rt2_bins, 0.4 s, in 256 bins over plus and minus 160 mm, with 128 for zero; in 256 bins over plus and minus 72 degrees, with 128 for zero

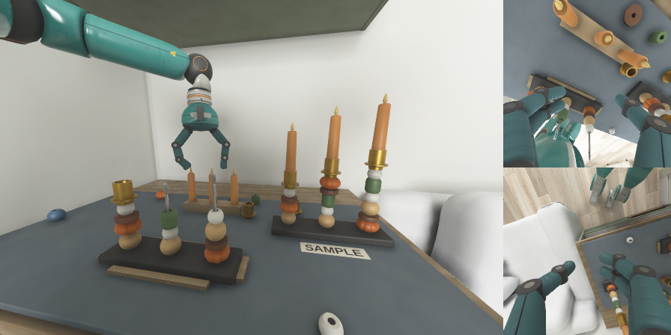R 391 -70 294, 1 -1 -100, -36 93 -1, 34, tips 0 -26 146, 12 25 147, -12 25 147. L 375 454 175, -8 -15 -99, 89 -46 0, 72, tips 0 51 146, 12 -37 140, -12 -40 142. Base. Head 46 11. Camera 170 67 249, 68 70 -19, 72 -70 0

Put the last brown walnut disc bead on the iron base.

0 128 128 128 128 128 128 186 128 128 128 128 128 128 128 128 128 190 158 120 134 124 88 152 128 118 118 128 130 126 128 132 124 128 128 128 128 128
